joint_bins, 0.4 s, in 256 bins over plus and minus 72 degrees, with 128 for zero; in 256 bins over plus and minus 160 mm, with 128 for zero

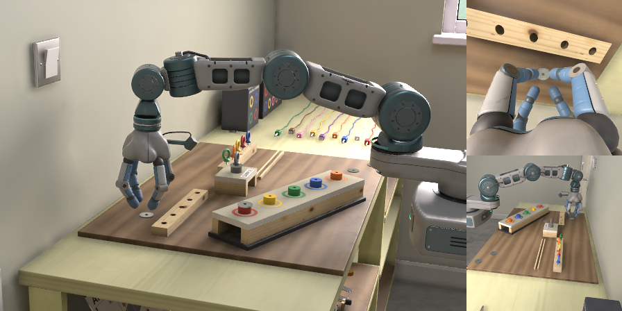R joints 2 -22 65 36 -2 77 -35, 743 179 53, 3 2 -100, 55 84 3, 35, tips 0 -27 157, 27 0 157, 0 27 157, -27 0 158. Torso joints 569. Base. Camera 112 1625 614, 27 -92 -28, -96 -29 3

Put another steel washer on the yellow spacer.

126 131 130 125 130 131 126 55 128 128 128 128 128 128 128 128 128 128 128 128 128 128 128 128
